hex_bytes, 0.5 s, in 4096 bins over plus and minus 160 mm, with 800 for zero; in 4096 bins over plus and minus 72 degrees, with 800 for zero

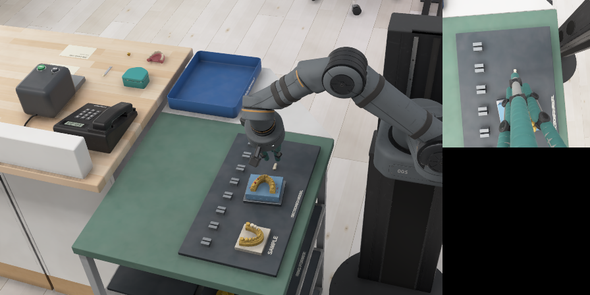R 40 1164 1269, 11 90 42, 93 -24 27, 22. Base. Camera 1255, -6 66 75, 100 9 0

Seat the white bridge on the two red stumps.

80480DA1A80880283ED46800800800
